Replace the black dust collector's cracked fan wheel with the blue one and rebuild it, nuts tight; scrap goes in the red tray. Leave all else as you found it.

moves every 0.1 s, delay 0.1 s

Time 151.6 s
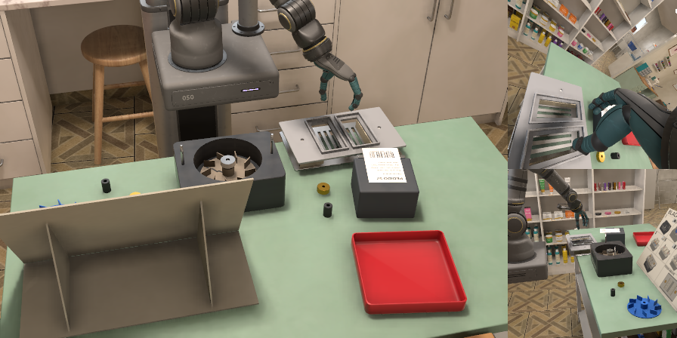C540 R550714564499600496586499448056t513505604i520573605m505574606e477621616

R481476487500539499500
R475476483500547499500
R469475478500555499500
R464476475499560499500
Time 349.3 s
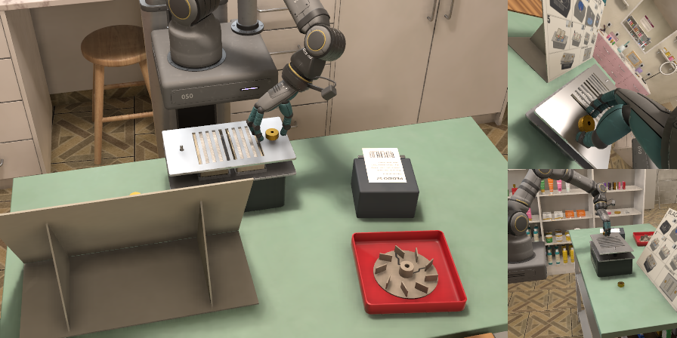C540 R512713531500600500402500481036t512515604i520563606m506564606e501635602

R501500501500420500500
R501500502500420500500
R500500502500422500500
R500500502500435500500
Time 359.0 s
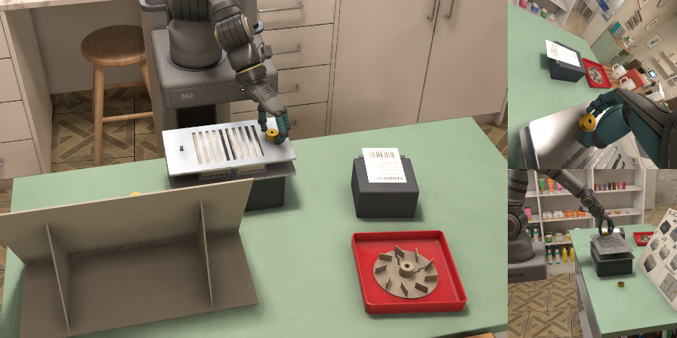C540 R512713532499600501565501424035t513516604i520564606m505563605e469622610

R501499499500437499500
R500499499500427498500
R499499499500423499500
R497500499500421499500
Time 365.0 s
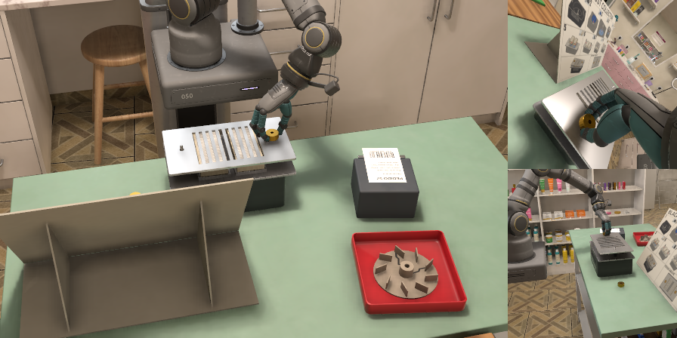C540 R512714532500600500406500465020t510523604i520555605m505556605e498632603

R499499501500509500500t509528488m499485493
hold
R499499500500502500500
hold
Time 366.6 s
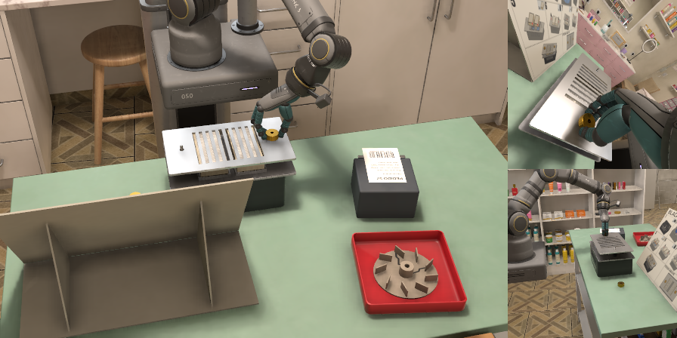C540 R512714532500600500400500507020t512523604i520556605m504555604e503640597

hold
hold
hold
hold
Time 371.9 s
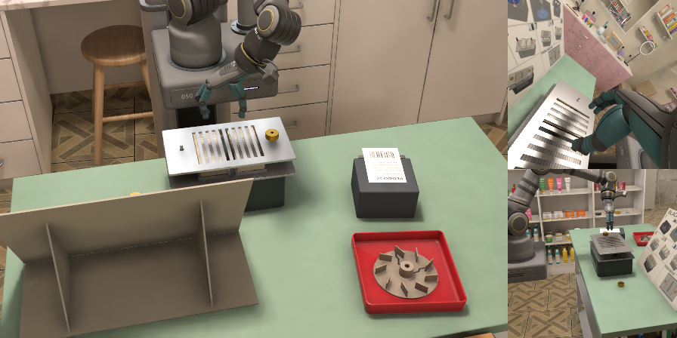C540 R486697527501600500400501504057t512504604i520574605m505574605e490630601

R451514491500434501500
R453517491499433500500
R457519492500434500500
R464517494499444500500
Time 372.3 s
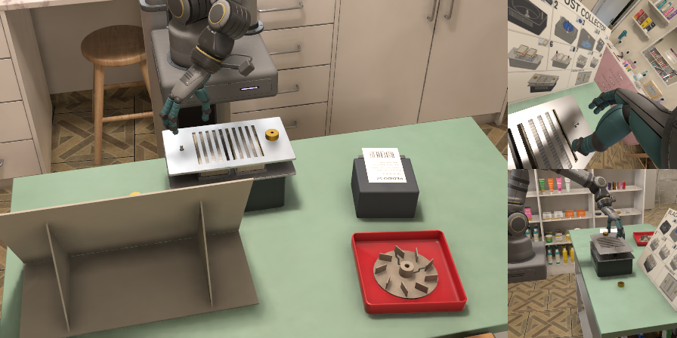C540 R469701523500600501420501440058t512504604i520574605m505574605e477622612

R471514495498455500500
R476512495498464500500
R478511495499468500500
R479512495499469501500e482503490
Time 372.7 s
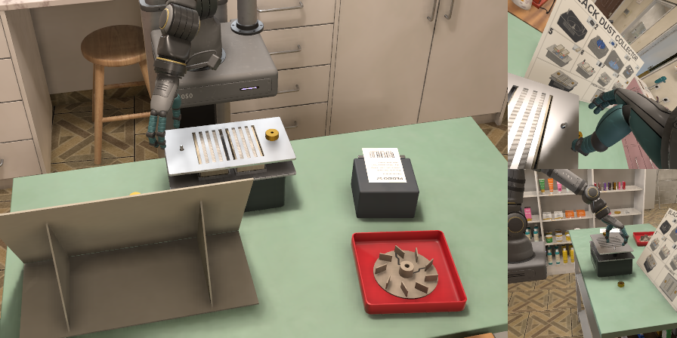C540 R459707522501600501464502407058t512504604i520574605m505574605e470620615

R479513495499470501500e477504488
R480514495499469500500e472505486
R480514495499469500500
R480516495499465499500
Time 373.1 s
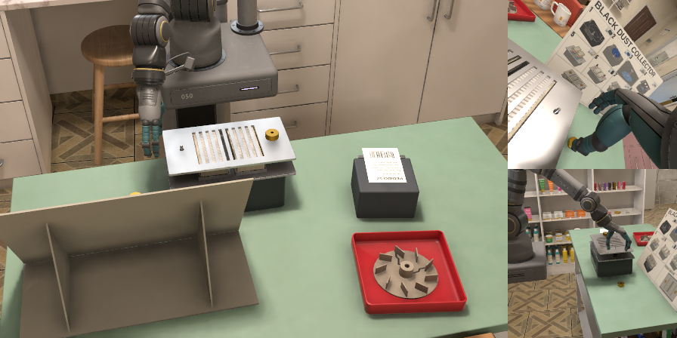C540 R454710521500600502492502400058t512504604i520574605m505574605e464621611

R477523494499455499500
R475531493499445499500
R475538493498438499500
R478543495498436499500
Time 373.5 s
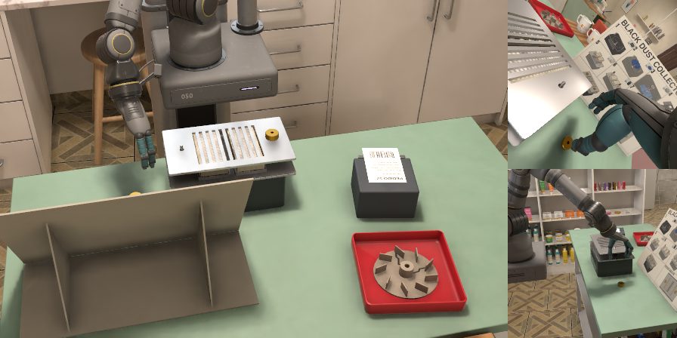C540 R447717520499600502533502406058t512504604i520574605m505574605e452626603

R484544497499438499500
R489541499500447499500
R494533500500464500500
R497525501
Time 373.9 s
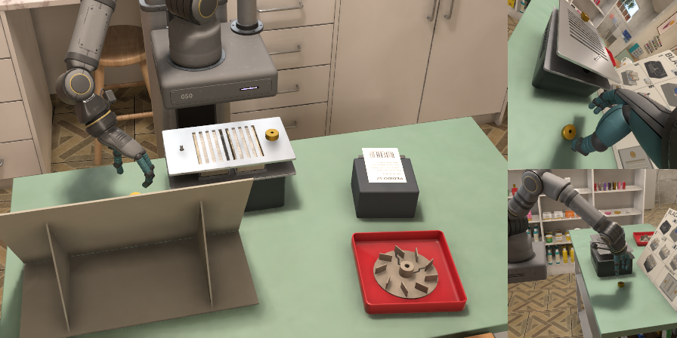C540 R441731518500600500589500454058t512504604i520574605m505574605e437642589

R499516501
R500509500
hold
R500502500
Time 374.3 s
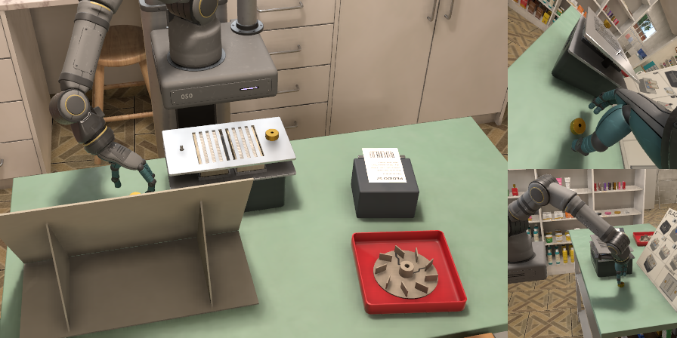C540 R440737518500600500595500469058t512504604i520574605m505574605e434648585

R500501500
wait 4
R501500500
hold
hold
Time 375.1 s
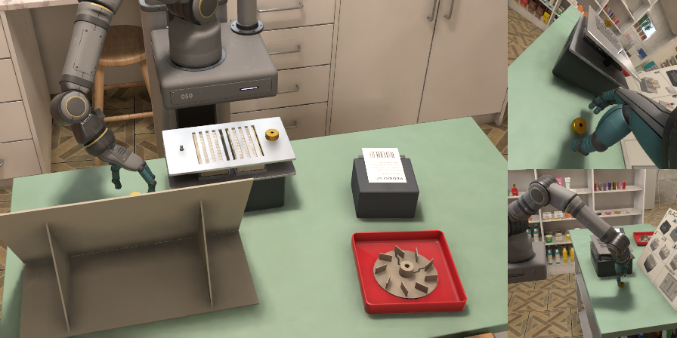C540 R440738518500600500595500469058t512504604i520574605m505574605e434648585

hold
R500507500t500502500i500498500m500499500
R500514500t500508500i500493500m500493500
R500516500t500513500i500487500m500488500
R500514500t500512500i500488500m500488500
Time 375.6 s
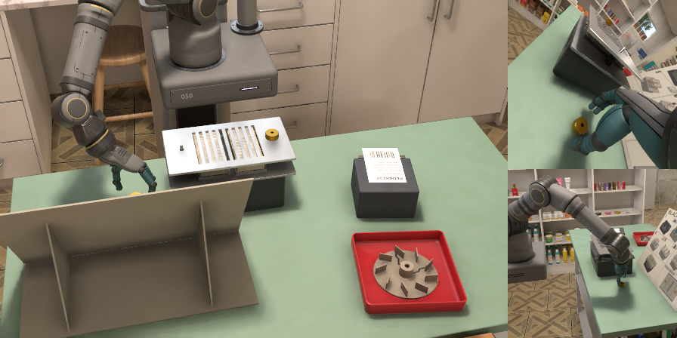C540 R440740518500600500595500469054t513506604i520572605m505573605e434649585

R500509500t500511500i500488500m500488500
R500506499t500510500i500490500m500490500
Rt500508500i500495500m500495500
Rt500499500i500496500m500496500
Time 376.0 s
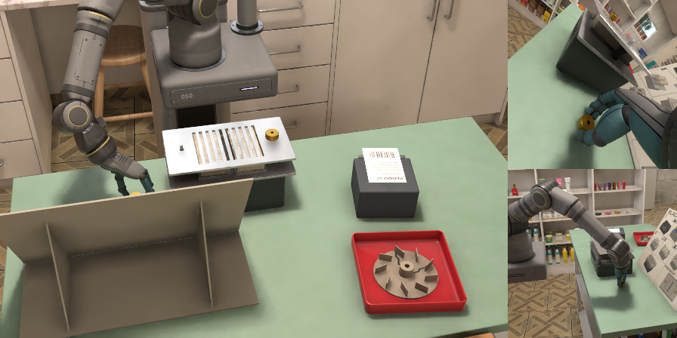C540 R440744518500600500595500469025t513520605i520557605m505558605e433651584

R500501500t501505498i499497499m500497499
Rt501513496i499493498m500494497
Rt502520494i499492497m500492496
R500500500
Rt502520494i499490497m500491497
hold
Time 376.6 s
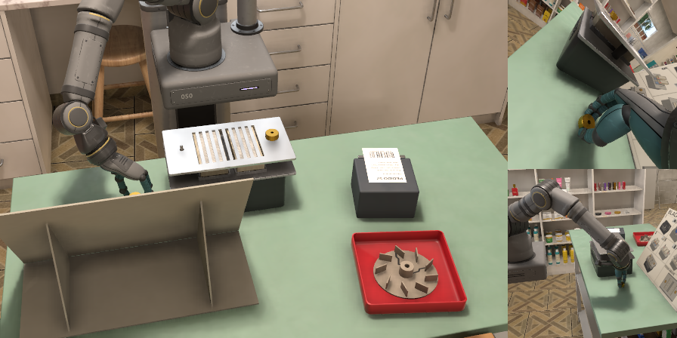C540 R440744518500600500595500469021t513522604i520555605m505555604e433651584

hold
hold
R500497500
R500491500
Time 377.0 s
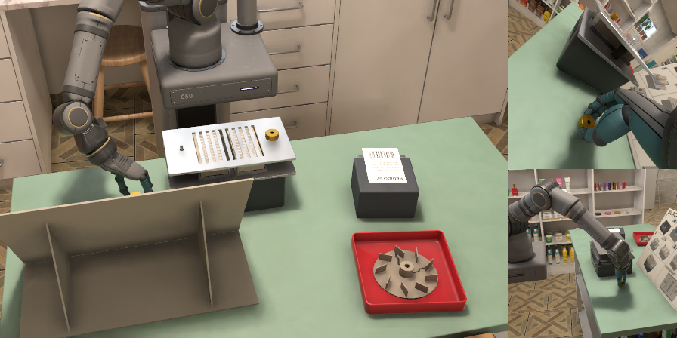C540 R440744518500600500595500469021t513522604i521555605m505555605e433651584

R502473500
R504455500500498500500
R508441501500491500500
R512437503500480500500
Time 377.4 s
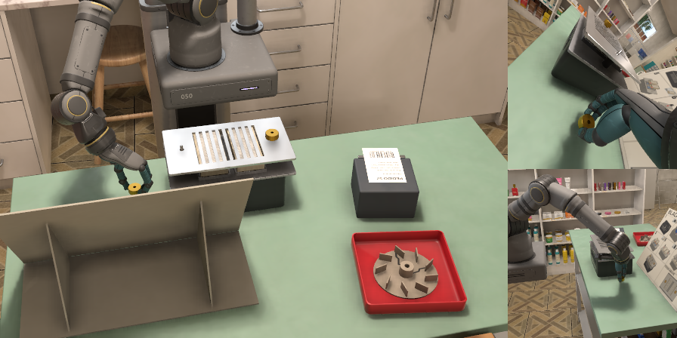C540 R440738518500600500595500469021t513522604i521555605m505555605e435648585

R517439503500465500500
R521443504501452500500
R527447505501443500500
R532451506501439500500
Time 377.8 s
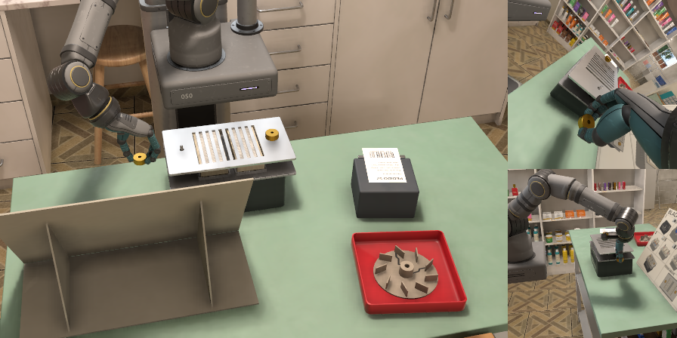C540 R446716519500600499600500508021t513522604i521555605m505555605e439643586

R538456507501437500500
R542464508501438500500
R542477508501443500500
R538491507501451500500
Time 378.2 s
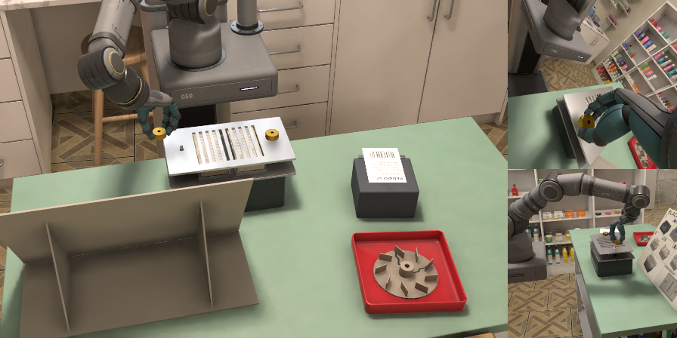C540 R458703521500600499573501568021t513522604i521555605m505555605e446647579

R526503505501466500500
R514510503
R505511501
R502509501
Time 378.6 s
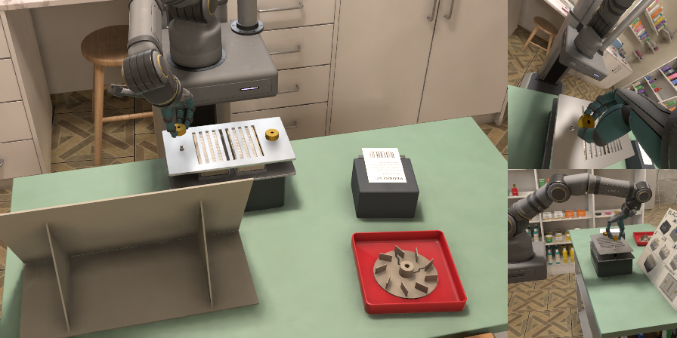C540 R466703523500600500544500590021t513522604i521555605m505555605e453649576

R501505500
R500502500
hold
hold
R499506500
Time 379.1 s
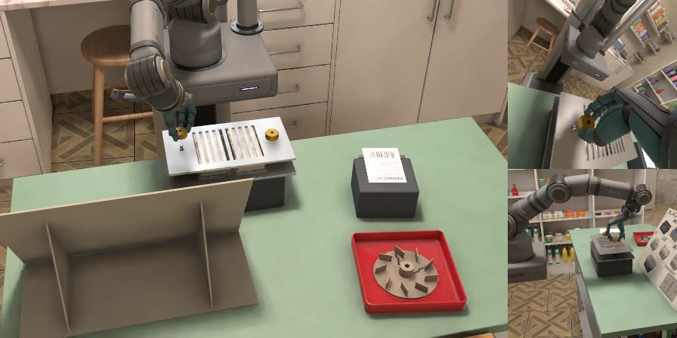C540 R466705523500600500543500590021t513522604i521555605m505555605e454650575

R499511501
R499513501
R500512501
R500510500
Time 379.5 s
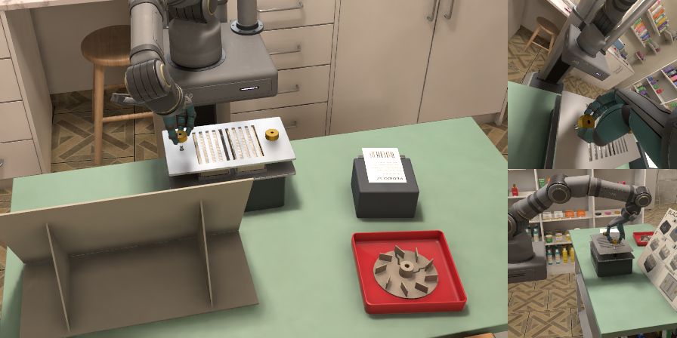C540 R466707523500600500543500590021t513522604i521555605m505555605e453650575

R500509500
R500509500
R500508500
R500506500
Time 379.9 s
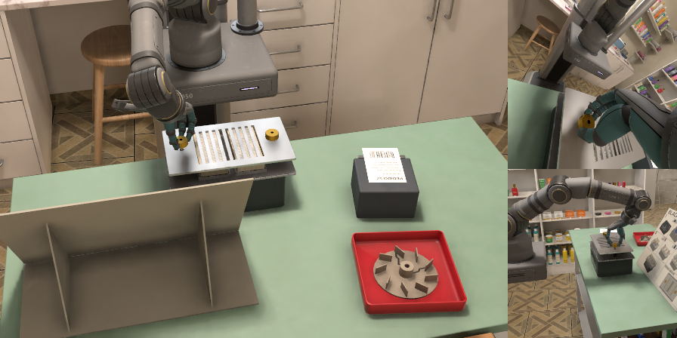C540 R466711523500600500543500590021t513522604i521555605m505555605e453651575

hold
hold
hold
hold
R500500500500516500500t503527490i497486496m500487495
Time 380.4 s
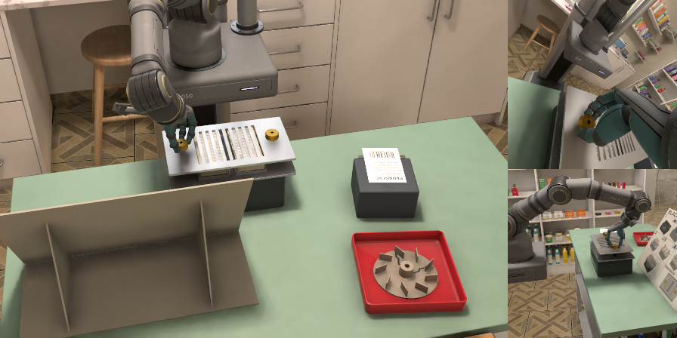C540 R466713523500600500543500590021t513522604i521555605m505555605e453651574

R500500500500534500500t504530488i497485495m499486494
R500500500500554500500t504531487i497483494m499485494
R500500500500566500500
R500500500500574499500
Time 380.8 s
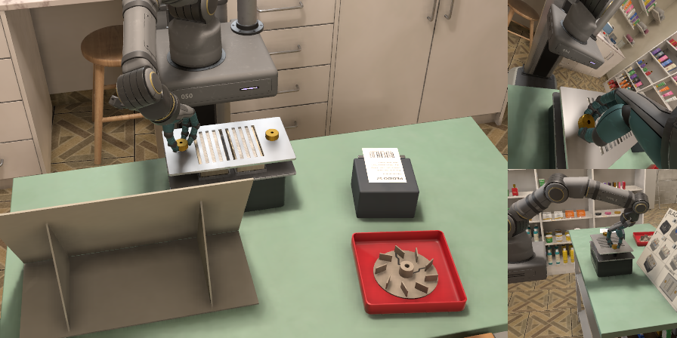C540 R466713523500600500567501575020t513522604i521554605m505554605e450648577

R501500500500577499500i496484494
R500500500500579499500t504532486
R501500499500579499500
R500500499500578499500
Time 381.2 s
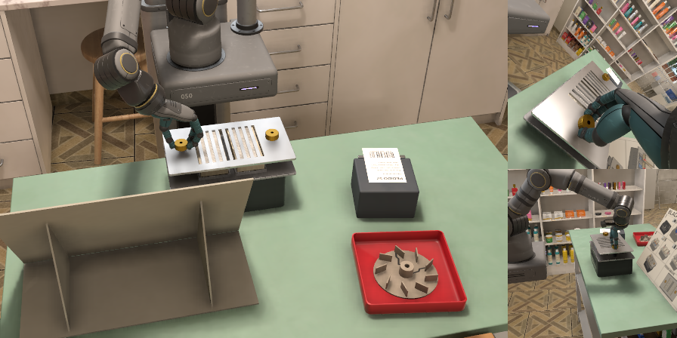C540 R466713523500600500600500502020t513521604i520553605m505554605e447635591

R500500499500577500500
R500500500500573500500
R500500500500567500500
R500501500500559500500
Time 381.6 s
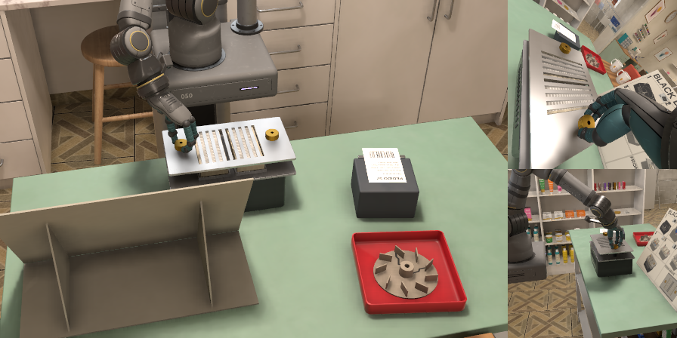C540 R466713523500600501568501427020t512521604i520553605m505554605e455624605

R500500500499548500500
R500500500499539500500
R501500500499533500500e523498507
R501500499499531500500
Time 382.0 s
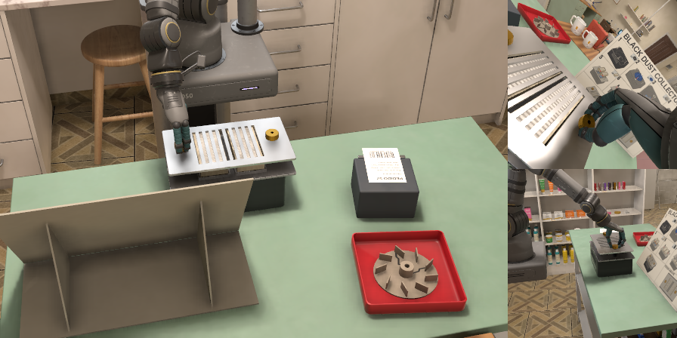C540 R466713523500600501515501401020t512522604i520554605m505555605e464621612

R501500499500531500500
R501500499500533500500
R501500499500535501500
R500500499500537502500
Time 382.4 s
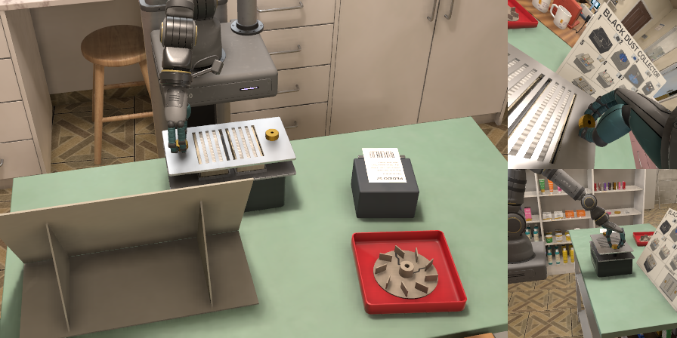C540 R466713523502600501481501402020t512522604i520554605m505555605e470621613

R500500499500542502500
R500500498500553502500
R499500499500564502500
R499500499500573502500
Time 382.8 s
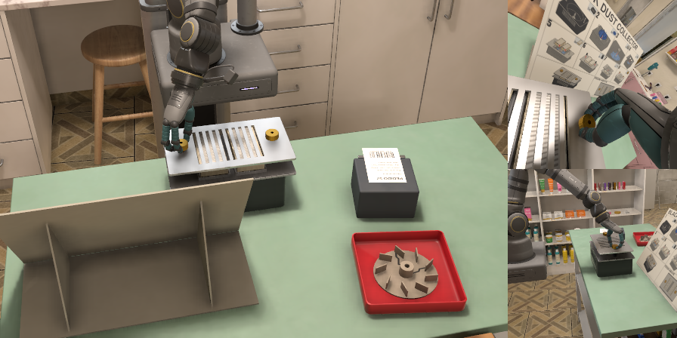C540 R466713523502600501440502420020t512522604i520554605m505555605e477622611

R499499499500577502500
R500500499500578502500
R500500500501578501500
R500500500501577500500
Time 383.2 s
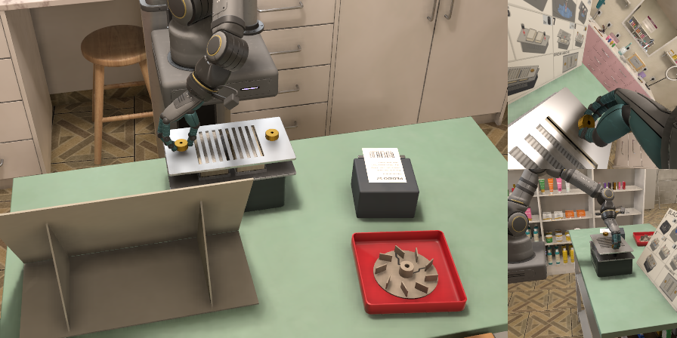C540 R466713523501600499402501479020t512522604i520554605m505554605e490631599

R500500500501577500500t506531487
R500500500501578500500
R501500500502571500500
R501500500502549500500
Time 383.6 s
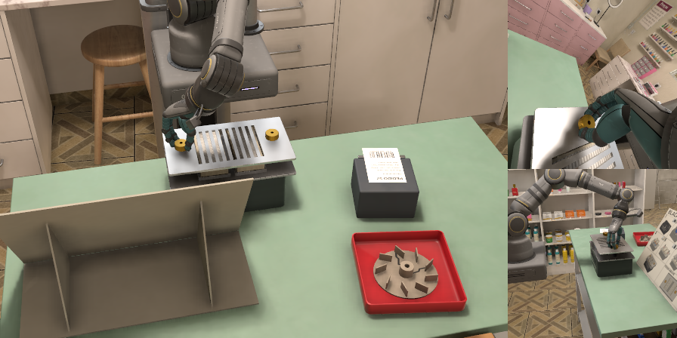C540 R466713523500600498427501568020t512522604i520554605m505554605e492645583

hold
hold
hold
hold
